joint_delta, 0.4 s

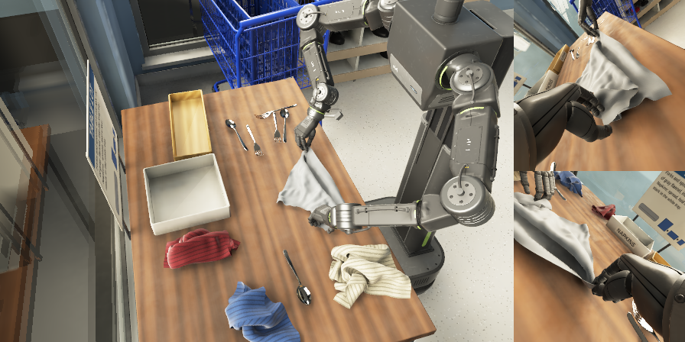R joints 63 48 -113 123 7 -52 92, 386 -92 842, -3 13 -99, 94 34 2, 0, tips 12 40 103, 19 44 106, 4 42 107, -11 39 102, -23 40 92. L joints 57 61 -96 94 110 -32 -64, 432 229 820, 0 -2 -100, -27 96 -1, 26, tips 13 -20 104, 17 -58 106, 3 -59 105, -10 -59 102, -24 -61 92. Torso joints 796. Base. Camera 789 919 1906, -14 -66 -74, -97 24 -3

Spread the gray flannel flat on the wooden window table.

Rt505528483i497480490m500487492r500501500l500500500 L492495501491502505492499t500499500i500502500m500502500r500502500l501502500 B500500500
